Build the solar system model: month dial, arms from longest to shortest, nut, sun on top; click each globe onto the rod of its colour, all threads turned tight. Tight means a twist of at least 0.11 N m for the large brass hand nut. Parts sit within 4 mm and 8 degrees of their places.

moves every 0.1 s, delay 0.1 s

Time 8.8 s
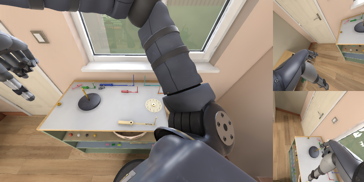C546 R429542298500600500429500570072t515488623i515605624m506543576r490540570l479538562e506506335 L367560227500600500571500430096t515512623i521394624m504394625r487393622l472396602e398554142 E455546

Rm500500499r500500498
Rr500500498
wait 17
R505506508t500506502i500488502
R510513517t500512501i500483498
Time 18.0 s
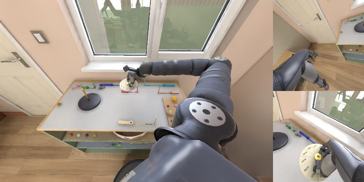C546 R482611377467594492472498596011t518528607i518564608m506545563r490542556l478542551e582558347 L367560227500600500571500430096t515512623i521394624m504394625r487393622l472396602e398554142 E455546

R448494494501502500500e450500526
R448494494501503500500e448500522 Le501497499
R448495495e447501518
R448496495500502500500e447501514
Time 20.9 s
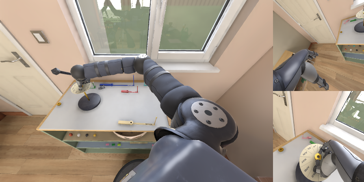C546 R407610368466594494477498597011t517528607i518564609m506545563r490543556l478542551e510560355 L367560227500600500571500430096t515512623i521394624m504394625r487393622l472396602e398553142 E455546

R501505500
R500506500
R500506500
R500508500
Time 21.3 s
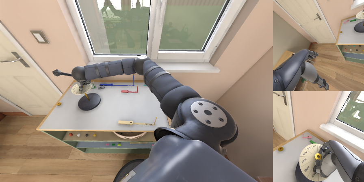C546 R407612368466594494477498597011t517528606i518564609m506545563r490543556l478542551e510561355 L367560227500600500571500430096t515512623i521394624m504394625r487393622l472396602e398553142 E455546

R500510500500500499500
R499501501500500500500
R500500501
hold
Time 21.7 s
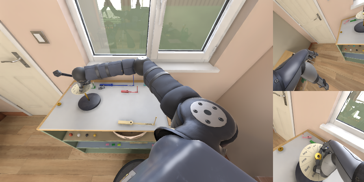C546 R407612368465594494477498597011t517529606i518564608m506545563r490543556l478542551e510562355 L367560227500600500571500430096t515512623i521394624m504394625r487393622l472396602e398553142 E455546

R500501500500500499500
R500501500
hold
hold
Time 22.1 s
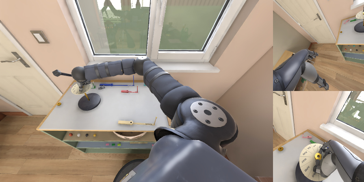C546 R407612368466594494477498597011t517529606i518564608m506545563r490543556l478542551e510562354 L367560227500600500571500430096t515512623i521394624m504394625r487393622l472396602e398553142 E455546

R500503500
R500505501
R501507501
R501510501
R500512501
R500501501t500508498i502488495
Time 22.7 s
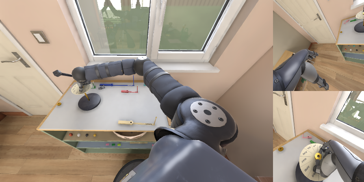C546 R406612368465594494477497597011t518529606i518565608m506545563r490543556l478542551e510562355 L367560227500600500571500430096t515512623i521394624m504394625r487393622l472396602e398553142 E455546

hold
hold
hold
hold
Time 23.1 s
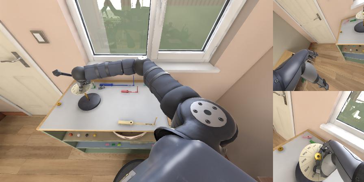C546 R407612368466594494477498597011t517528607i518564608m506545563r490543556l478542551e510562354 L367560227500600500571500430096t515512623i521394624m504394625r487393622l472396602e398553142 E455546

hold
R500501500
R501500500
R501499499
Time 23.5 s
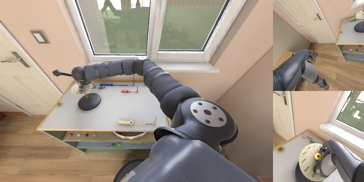C546 R407612368466594494477498597011t517528607i518564608m506545563r490543556l478542551e510562354 L367560227500600500571500430096t515512623i521394624m504394625r487393622l472396602e398553142 E455546

R500500499
R500503499
R500505499500500500500
R500505500
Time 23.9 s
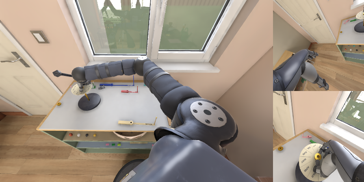C546 R407613367466594494477498597011t517528607i518564608m506545563r490543556l478542551e510563354 L367560227500600500571500430096t515512623i521394624m504394625r487393622l472396602e398553142 E455546

R500505500
R500505500
R500505500
R500505500
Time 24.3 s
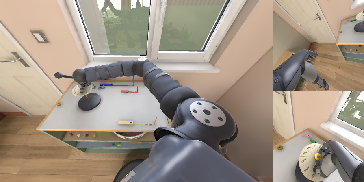C546 R407616367466594494477498597011t517528607i518564608m506545563r490543556l478542551e510564354 L367560227500600500571500430096t515512623i521394624m504394625r487393622l472396602e398553142 E455546

R501505500
R501505500
R501506500
R500508500
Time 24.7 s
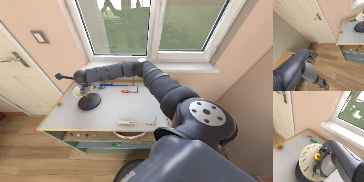C546 R407617368466594494477498597011t517528607i518564608m506545563r490543556l478542551e510565354 L367560227500600500571500430096t515512623i521394624m504394625r487393622l472396602e398553142 E455546

R500500501
hold
hold
R500500500
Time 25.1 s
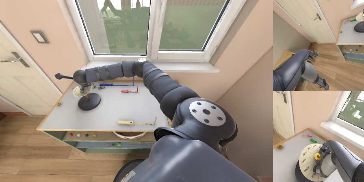C546 R407616367466594494477498597011t517528607i518563608m506545563r490543556l478542551e510565354 L367560227500600500571500430096t515512623i521394624m504394625r487393622l472396602e398553142 E455546

hold
hold
hold
R501502500
R501503500
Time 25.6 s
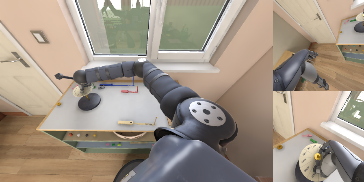C546 R407616367466594494477498597011t517528607i518563608m506545563r490543556l478542551e510565354 L367560227500600500571500430096t515512623i521394624m504394625r487393622l472396602e398553142 E455546

R501504500
R500504500
hold
hold
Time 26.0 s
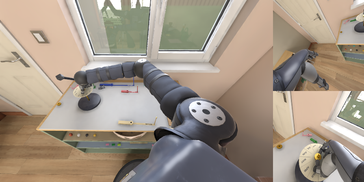C546 R407618367467594494477498597011t517528607i518563608m506545563r490543556l478542551e510566354 L367560227500600500571500430096t515512623i521394624m504394625r487393622l472396602e398553142 E455546

hold
hold
R500509500
R500519500
R500529500
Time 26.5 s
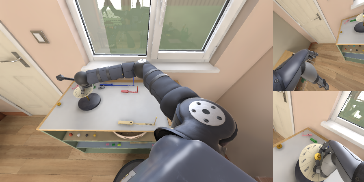C546 R407621367466594494477498597011t517528607i518563608m506545563r490543556l478542551e510568354 L367560227500600500571500430096t515512623i521394624m504394625r487393622l472396602e398553142 E455546

R501534500e496515496
R501536500t501509495e496514496
R500535500 Le501498499
R501531500
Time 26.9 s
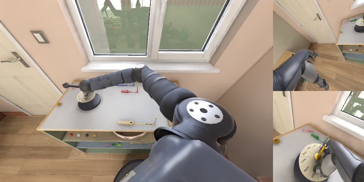C546 R407635367467594494477498597011t517528607i518563608m506545563r490543556l478542551e508574352 L367560227500600500571500430096t515512623i521394624m504394625r487393622l472396602e399553141 E455546

R500524500
R500517500
R500511500t500507497i501492496
R500505500t500502499i500497499
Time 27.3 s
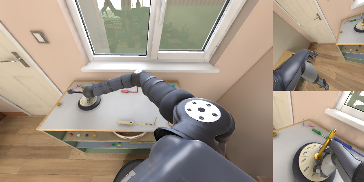C546 R407645367466594494477498597011t517528607i518563608m506545563r490543556l478542551e507579350 L367560227500600500571500430096t515512623i521394624m504394625r487393622l472396602e398553142 E455546

R501502500t500499500i500501500
Rt500497500i500502500
Rt500496500i500503500
Rt499495500i500504499
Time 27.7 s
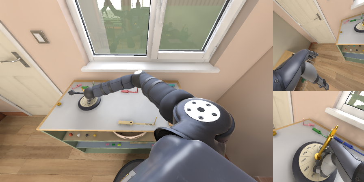C546 R407646368466594494477498597014t518527607i517565609m506545563r490543556l478542551e507579350 L367560227500600500571500430096t515512623i521394624m504394625r487393622l472396602e398553142 E455546

R500501500t498492500i499507499m500499505r500499502l501498503
Rt498492500m500498507r500498506l500499503
Rt498493501m500499509r500499504l501498506
Rt499496501m500500506r500499503l500499503
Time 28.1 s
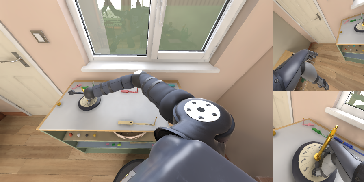C546 R407646368466594494477498597022t517521606i517572608m506543567r490541559l478541553e507579350 L367560227500600500571500430096t515512623i521394624m504394625r487393622l472396602e398553142 E455546

Rm500501504r500500502
Rl500500502
Rt500499500r500500502
Rm500500501r500500502
Rr500500502l501500502
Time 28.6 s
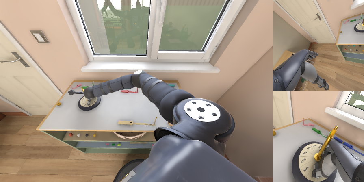C546 R407646368466594494477498597025t516518606i517573608m506544574r490541563l478540558e507579350 L367560227500600500571500430096t515512623i521394624m504394625r487393622l472396602e398553142 E455546

R501500499r500500502
R504493500t501500500
R510485503r500499501
R521479506t500503500
R533479511500501500500e531486514
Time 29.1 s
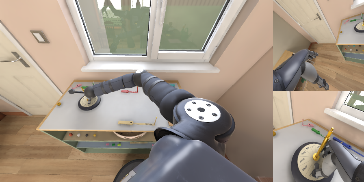C546 R410643368466594494477498597025t517518606i517573608m506544574r490541565l479540559e510578351 L367560227500600500571500430096t515512623i521394624m504394625r487393622l472396602e398553142 E455546

R538488521500504501500e535490512
R537500530499508502500e533497508
R534508534499512503500t500501500e527503504
R531511537500515504500e522505502
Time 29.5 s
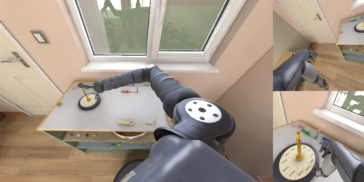C546 R426639378464593496485498599023t517521607i517573608m506544574r490540566l479540559e527574357 L367560227500600500571500430096t515512623i521394624m504394625r487393622l472396602e398554142 E455546

R529513539500517505500e517508500
R527513540500516505500e513508499
R523512542500512503500e507505499
R518510545501508502500e501501500
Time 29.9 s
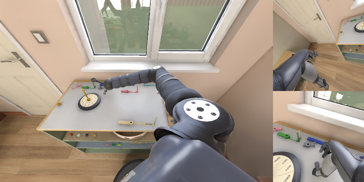C546 R438644396458591505509498600022t517522607i517573608m506544574r490540566l479540559e532577357 L367560227500600500571500430096t515512623i521394624m504394625r487393622l472396602e398554142 E455546

R511506542e496501500
R505502537
R501501528
R500502518
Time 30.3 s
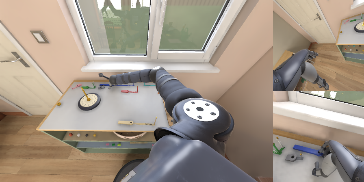C546 R442646411457590508513498599022t517522606i517573608m506544574r490540566l479540559e531577356 L367560227500600500571500430096t515512623i521394624m504394625r487393622l472396602e398553142 E455546

R500501509
hold
R500500500
hold
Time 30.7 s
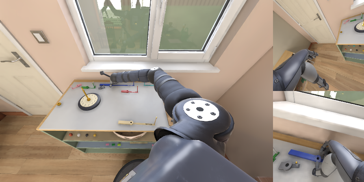C546 R442646417457590508513498599022t517522606i517573608m506544574r490540566l479540559e529578356 L367560227500600500571500430096t515512623i521394624m504394625r487393622l472396602e398553142 E455546

R500501500
R500505501
R500510501
R500512500
R499510500
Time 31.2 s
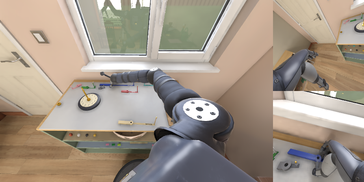C546 R442649417457590508513498599022t517522606i517573608m506544574r490540566l479540559e528579356 L367560227500600500571500430096t515512623i521394624m504394625r487393622l472396602e398553142 E455546

R500506500
hold
hold
Rt500504500i501496500
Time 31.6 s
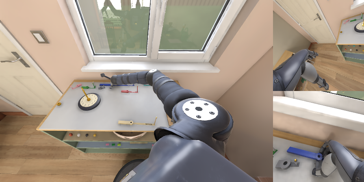C546 R442651417457590508513498599022t517522606i517573608m506544574r490540566l479540559e527581355 L367560227500600500571500430096t515512623i521394624m504394625r487393622l472396602e398553142 E455546

Ri501495500
Rt500504500i501495500
R500501501t500503500i500495500
Ri500495500
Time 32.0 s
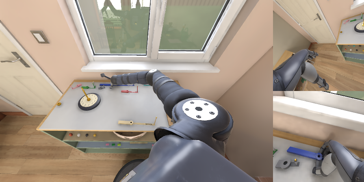C546 R442651417457590508513498599016t517525606i518568608m506544574r490540566l479540559e527581355 L367560227500600500571500430096t515512623i521394624m504394625r487393622l472396602e398553142 E455546

Rt500502500i500495500
Rt500503500i500498500
Rt499501499i500499499
Rt500504498i501496497m500500498r500501498l500500499
Rt500507497i501492496m500500497r500500497l500500497
R500499500t500505499i501494498m500500497r500500497
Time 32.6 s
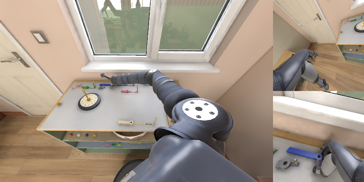C546 R442652417457590508513498599012t518527606i518564607m506544574r490540565l479540559e527581355 L367560227500600500571500430096t515512623i521394624m504394625r487393622l472396602e398553142 E455546

R499491498t500503499i501495498m500500497r500500497
R496482495500499500500t500501499i501496499m500500497r500500497l501501498
R490470487500496500500m500500497l501501498e507484505
R484463480500492500500t500502498m500500497r500500497l501501498e507480506
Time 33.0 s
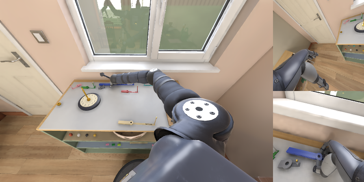C546 R441648416457590508513498599011t518528606i518564608m506544570r490540561l479540556e528579355 L367560227500600500571500430096t515512623i521394624m504394625r487393622l472396602e398553141 E455546

R480461474500489500500t500503499i501495498m500500497l500500498e506482505
R479463472500488500500t500504498i501494497m500500497r500501497l500500498e504483504
R477464470500488500500t500505498i501493497m500500497l500500498e501483503
R477465470499488500500t500506497i501492496l500501498e499486502
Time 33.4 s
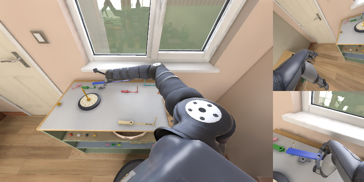C546 R433632405456590502499497600011t518528606i518564608m506544566r490540558l479541553e530571358 L367560227500600500571500430096t515512623i521394624m504394625r487393622l472396602e398553142 E455546

R476466469499487500500i501491496m500501498r500501499e494485502
R475468468500487500500l500501499
R474471466500488500500r500501499
R474474465499488500500r499501499
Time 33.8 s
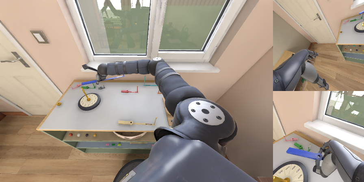C546 R423618392457590494480498598011t518528607i518564608m506545563r490542557l478542551e528565359 L367560227500600500571500430096t515512623i521394624m504394625r487393622l472396602e398553142 E455546

R474481466500490501500e484492498
R476489468500493500500e483494497 Le500499500
R482496476500496500500e484499497
R489500485e490501498 Le502497498
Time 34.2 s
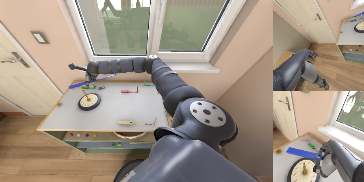C546 R412610377458590487466498594011t518528607i518564608m506545563r490542556l478542551e522562358 L367561227500600500571500430096t515512623i521394624m504394625r487393622l472396602e398554142 E455546

R495502493
hold
hold
hold
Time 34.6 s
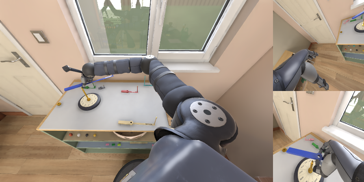C546 R409610372459590487465498594011t518528607i518564608m506545563r490542556l478542551e519562357 L367560227500600500571500430096t515512623i521394624m504394625r487393622l472396602e398553142 E455546

R500499499
R499499498
R498499496
R498500495
